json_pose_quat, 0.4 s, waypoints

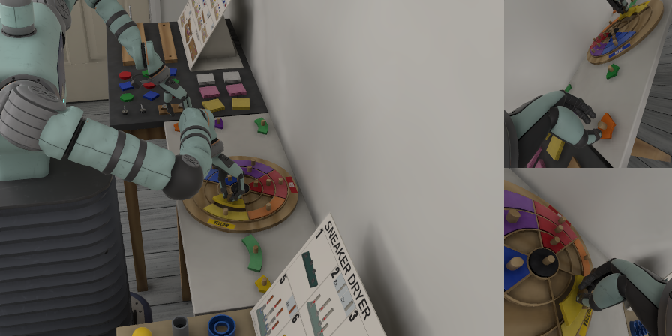R 454 -68 50, -11 -18 -98, 84 -54 1, 5, tips 13 30 104, 20 47 105, 5 50 105. L 366 334 48, 0 0 -100, -90 43 0, 18, tips 13 -24 104, 20 -55 105, 5 -55 105. Base. Camera 244 -1246 1051, 17 78 -61, 98 -20 3
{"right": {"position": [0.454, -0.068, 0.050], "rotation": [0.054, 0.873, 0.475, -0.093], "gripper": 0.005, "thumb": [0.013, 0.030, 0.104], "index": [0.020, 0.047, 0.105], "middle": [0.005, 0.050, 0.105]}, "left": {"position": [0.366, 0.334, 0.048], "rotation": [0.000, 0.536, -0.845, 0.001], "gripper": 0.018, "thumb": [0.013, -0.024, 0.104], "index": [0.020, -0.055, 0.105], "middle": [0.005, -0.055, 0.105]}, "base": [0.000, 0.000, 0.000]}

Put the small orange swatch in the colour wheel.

{"right": {"position": [0.454, -0.070, 0.049], "gripper": 0.000, "thumb": [0.014, 0.034, 0.104], "index": [0.020, 0.046, 0.105], "middle": [0.005, 0.048, 0.104]}, "left": {"position": [0.366, 0.331, 0.049], "thumb": [0.013, -0.025, 0.104], "index": [0.020, -0.054, 0.105]}}
